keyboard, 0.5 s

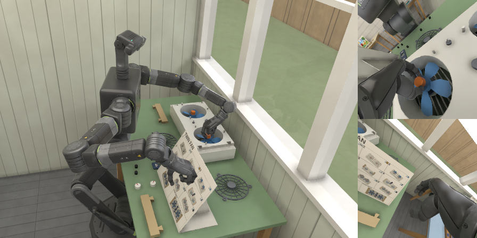R 61 858 887, 0 100 0, 97 0 25, 47, tips 15 16 124, 24 77 126, 6 77 125, -10 40 66, -22 39 59. L 252 1106 1559, 0 100 -1, 96 0 28, 23, tips 15 -27 124, 23 -66 125, 6 -65 125, -10 -43 56, -22 -42 51. Base. Camera 2006, 4 54 84, 100 -6 0

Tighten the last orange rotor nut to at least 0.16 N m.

L> s1 q1 thumb -3 18 5 index 1 -10 2 middle 0 -9 3
